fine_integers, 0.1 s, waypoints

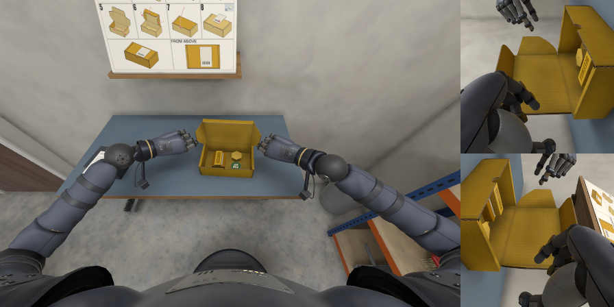R 504 -140 990, 81 9 -58, 7 97 25, 27, tips 15 18 124, 15 76 126, 6 44 74, -10 40 66, -21 39 59. L 526 162 987, 79 -21 -58, 7 96 -25, 27, tips 15 -17 124, 15 -76 125, 6 -43 74, -10 -40 66, -22 -39 60. Base. Head 0 52. Camera 125 0 1433, 62 0 -79, 0 -100 0
50364,-14006,99031,2174,21884,2424,2688,1524,1795,12447,1504,7607,12569,618,4359,7430,-969,4017,6605,-2125,3926,5932,52613,16212,98726,-594,22050,-3264,2714,1523,-1744,12421,1461,-7616,12520,598,-4300,7365,-1004,-4047,6610,-2158,-3931,5978,0,0,0,-1,9060

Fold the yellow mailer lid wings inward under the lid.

50364,-15606,100031,4419,23558,3923,2656,1531,1766,12449,1491,7613,12581,616,4316,7435,-974,4016,6610,-2102,3928,5942,52813,18012,99526,-2717,23951,-4620,2704,1532,-1799,12424,1530,-7639,12527,593,-4319,7401,-1010,-4054,6563,-2111,-3946,5963,-1,0,4,154,9015
